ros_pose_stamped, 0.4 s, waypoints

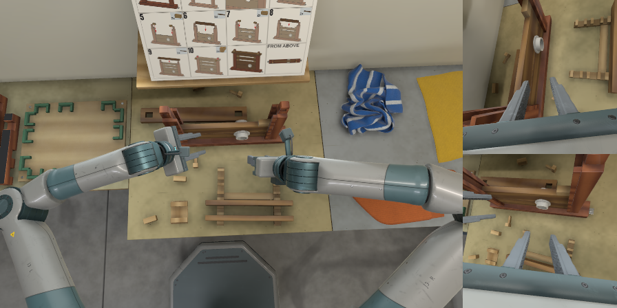R 548 -141 220, 33 27 -91, 2 -96 -28, 43. L 616 42 174, 34 -45 -82, -94 -23 -26, 45. Base. Camera 363 -50 1110, 23 -1 -97, -4 -100 0
right_pose: {position: {x: 0.5485, y: -0.1414, z: 0.2204}, orientation: {x: -0.976, y: 0.012, z: -0.165, w: 0.141}}
right_gripper: {position: 0.0425}
left_pose: {position: {x: 0.6161, y: 0.0421, z: 0.1737}, orientation: {x: 0.729, y: -0.617, z: 0.288, w: 0.067}}
left_gripper: {position: 0.0448}
base: {forward: 0.0000, left: 0.0000, turn_left: 0.000}

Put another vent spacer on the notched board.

right_pose: {position: {x: 0.5408, y: -0.0320, z: 0.1472}, orientation: {x: -0.931, y: -0.294, z: -0.163, w: 0.146}}
left_pose: {position: {x: 0.6044, y: 0.1451, z: 0.1420}, orientation: {x: 0.682, y: -0.658, z: 0.305, w: 0.094}}
